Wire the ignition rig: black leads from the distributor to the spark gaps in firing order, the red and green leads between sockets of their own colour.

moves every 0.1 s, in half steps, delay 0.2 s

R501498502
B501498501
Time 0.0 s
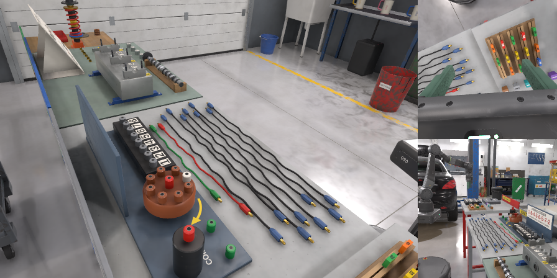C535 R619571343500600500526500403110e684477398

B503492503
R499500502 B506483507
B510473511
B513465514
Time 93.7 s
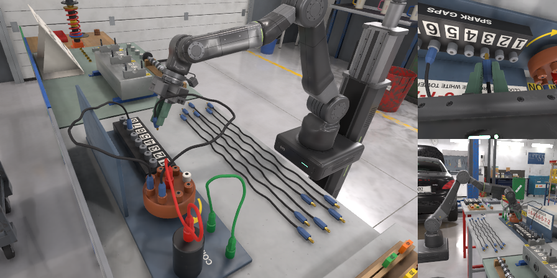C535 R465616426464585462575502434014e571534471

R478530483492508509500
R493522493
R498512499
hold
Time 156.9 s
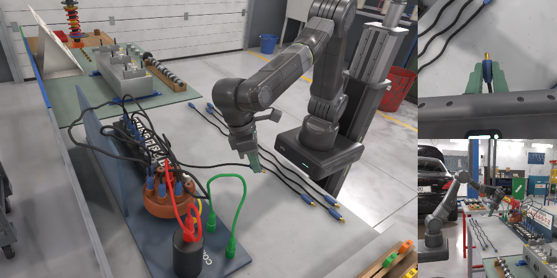C535 R540625396535594497493500400014e587534452

R445400504499478564500
R435402500496478564500
R427408495492480562500
R418420486491480561500
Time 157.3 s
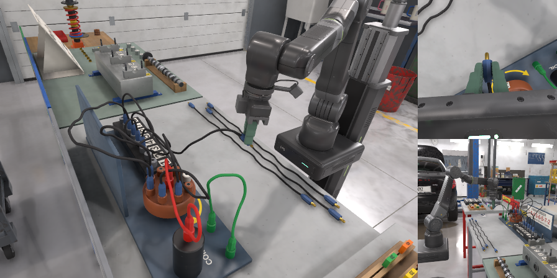C535 R529604398490599500508501400014e600526461

R406436479489480560500
R397464475488482554500
R390496470490484544500
R388532469493490529500
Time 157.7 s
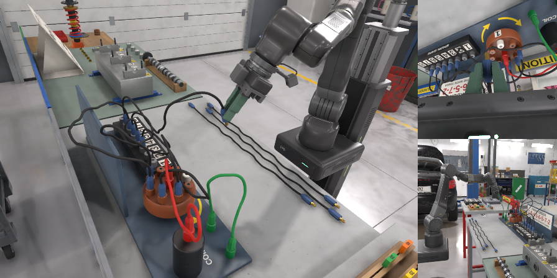C535 R512586395448585490523502403014e605523466

R393562470495494516500
R405584473
R422592480
R448590487
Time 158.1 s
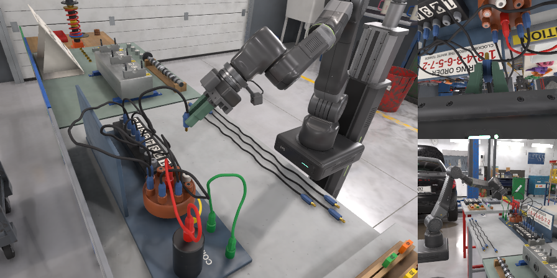C535 R489591388432570480530503405014e595528459

R470578495
R488554499
R496532502
R501514503
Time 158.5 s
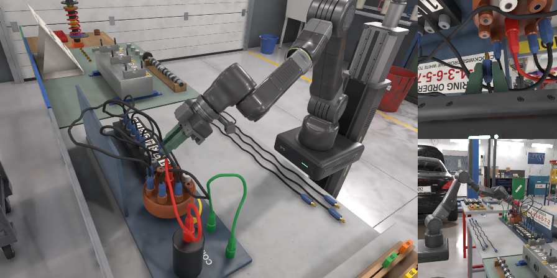C535 R477609384431570480531502405014e583536450

hold
hold
hold
hold
